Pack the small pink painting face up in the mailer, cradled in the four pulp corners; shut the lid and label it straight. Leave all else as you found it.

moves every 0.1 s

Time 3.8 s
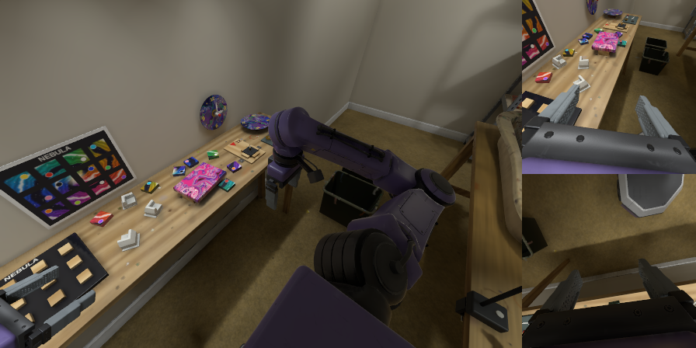C544 R515611344500600500436500423094e591587325 L404612286530549582591512459094e393546167 E450544

hold
E510501
E534504
E568508
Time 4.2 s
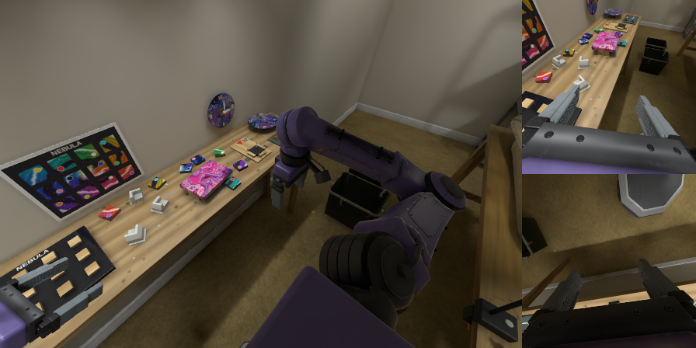C544 R523611343500600500431500427094e597587319 L408612292535549579588512453094e389546174 E454545

E602512
E627515
E636516
E629515
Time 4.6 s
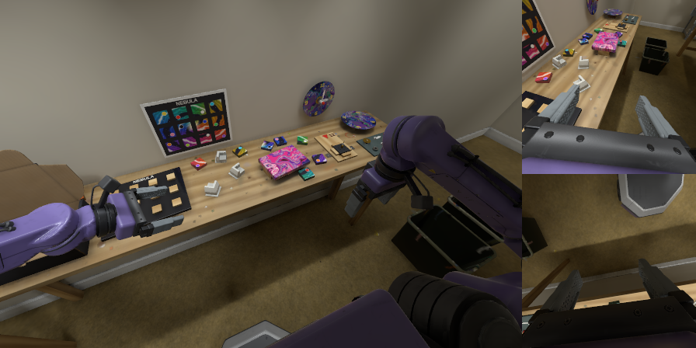C548 R574610318500600500405500469094e628586262 L449611329569549553554512417094e376545235 E482548

E605512
E569508
hold
hold
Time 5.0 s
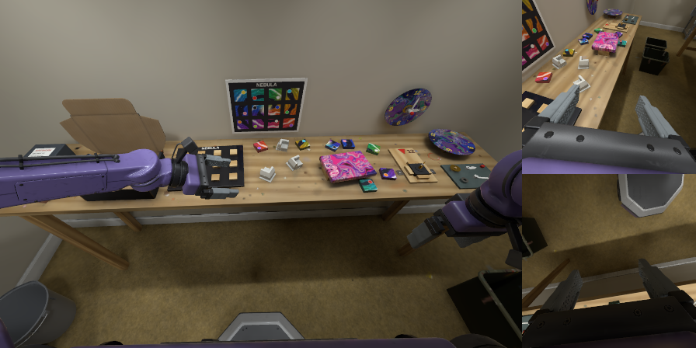C550 R597609293500600500400500499094e632585223 L481610340582549530528512405094e382544272 E499550

hold
hold
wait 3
R500496500e500496500 L500496500e500496500
R500488500e500489500 L500488500e500489500
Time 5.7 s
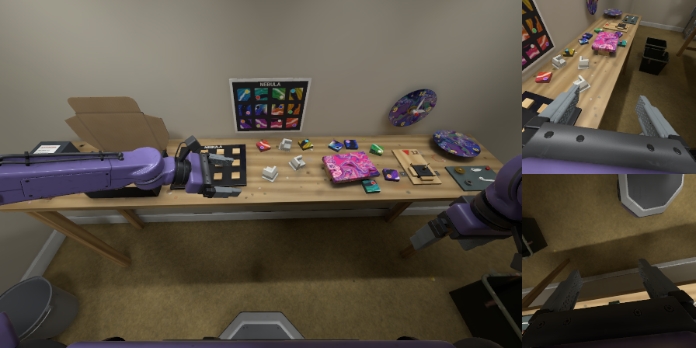C550 R598609292500600500400500500094e632585222 L482610341582549529527512404094e383544273 E500550

R500479500e500480500 L500479500e500479500
R500473500e500474500 L500473500e500473499
R500471499e500472501 L500471499e501471499
R500473500e500474500 L500473500e500474499
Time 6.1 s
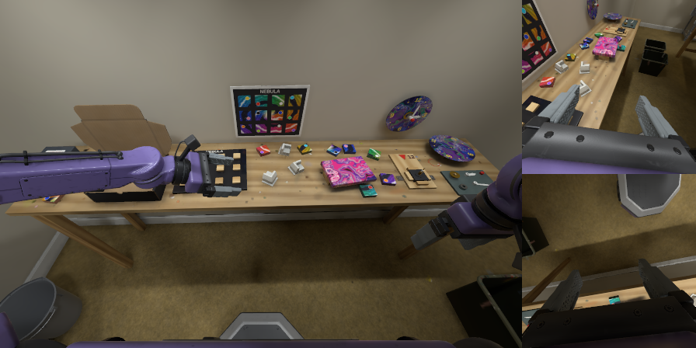C550 R598608292500600500400500500094e632585222 L482609341582549529527512404094e383544273 E500550

R500480500e500478499 L500480500e499479501
hold
L500497500
hold
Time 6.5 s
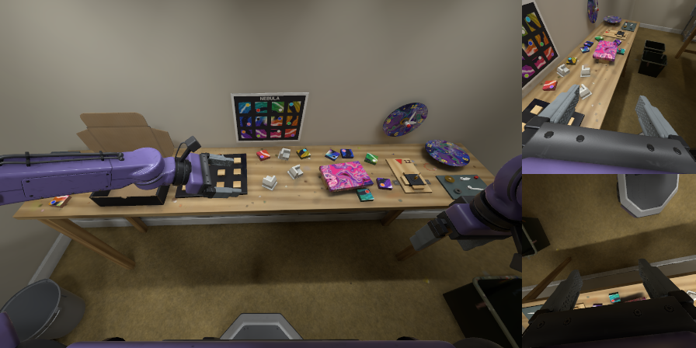C550 R598609292500600500400500500094e632585222 L482610341582549529527512404094e383544273 E500550

R500499500 L500499500
hold
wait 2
R497500500500500501500
R493501500499500503500
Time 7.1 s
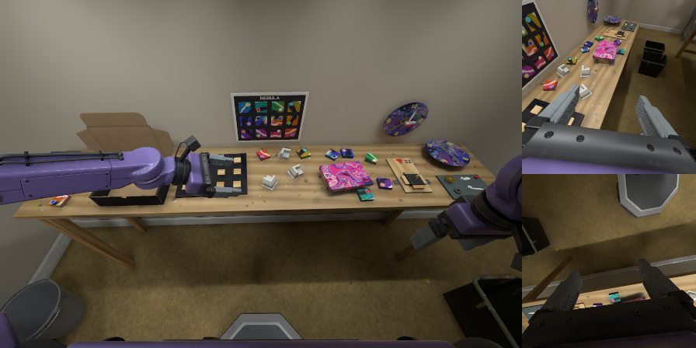C550 R597609292500600500400500500094e632585222 L482610341582549529527512404094e383544273 E500550

R486501500498501505500
R478501500497501508500
R470501499496502511500
R462501498495502514500
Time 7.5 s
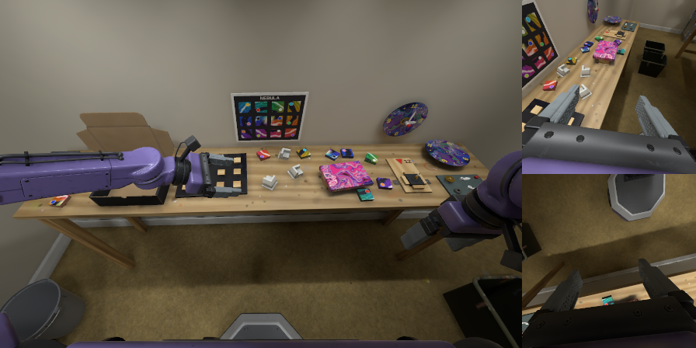C550 R590610292491600497400491501094e632584224 L482610341582549529527512404094e383544273 E500550

R455500498493503517500
R448498497491504519500
R443495497490506521500
R438492496488507523500
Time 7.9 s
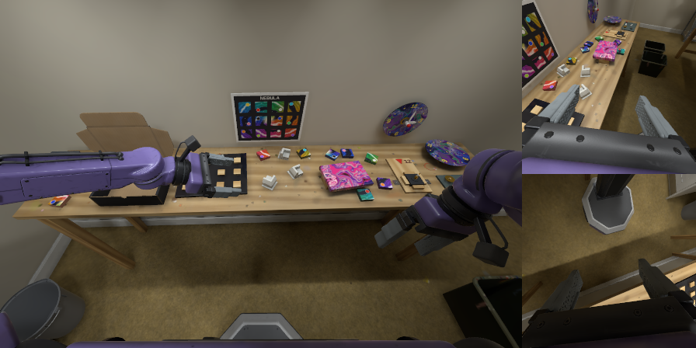C550 R573609291470595488405470508094e634580230 L482610341582549529527512404094e383544273 E500550

R434488496486509525500
R432484496484511526500
R431480499482514526500
R431478502480516526500
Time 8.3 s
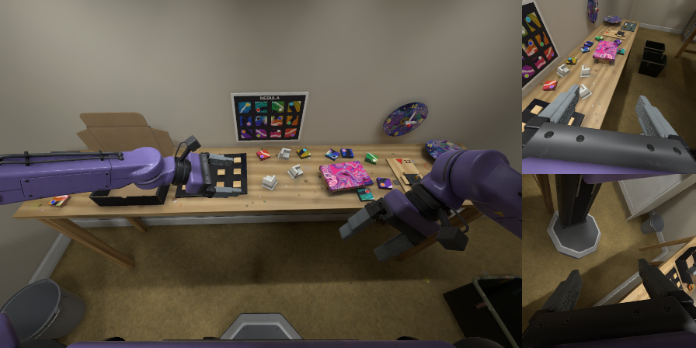C550 R549604290441578477419447527094e634575238 L482610341582549529527512404094e383544273 E500550

R432476507478518525500
R435476512477521524500
R438477518476523522500
R443481524474526519500
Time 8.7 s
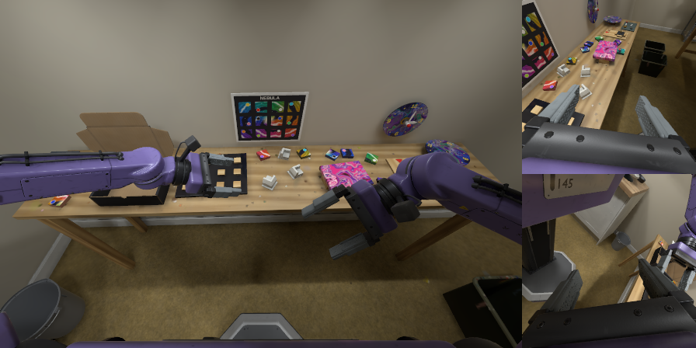C550 R526596293417551476446440559094e633569249 L482610341582549529527512404094e383544273 E500550

R448487531474528517500
R455495536473530514500
R462504541474532511500
R469512544474534507500e487487529
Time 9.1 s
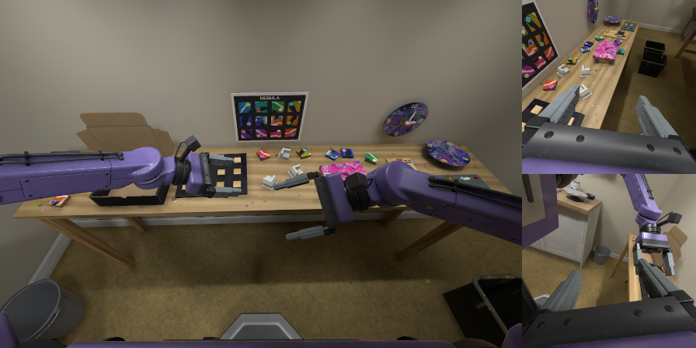C550 R508593305405530495482458589094e629564261 L482610341582549529527512404094e383544273 E500550

R476521546474535504500
R484529547474535500500
R493536546475536498500
R501542543477536496500
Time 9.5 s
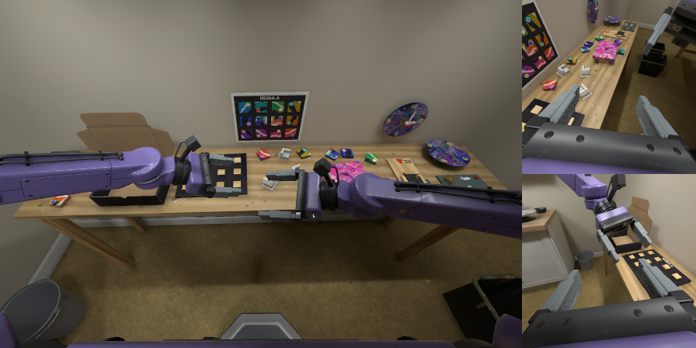C550 R501602321408531525523489597094e623560272 L482610341582549529527512404094e383544273 E500550

R509546538479535494500
R515547533480534492500e481489524
R521547527482533490500
R525546521484531489500
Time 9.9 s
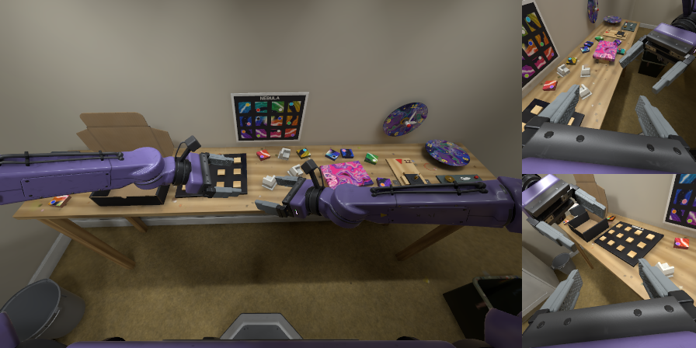C550 R506619334427547550560508580094e617556280 L482610341582549529527512404094e383544273 E500550

R528543515487529488500
R529539511489526488500
R529534507491523489500
R528529504493521490500
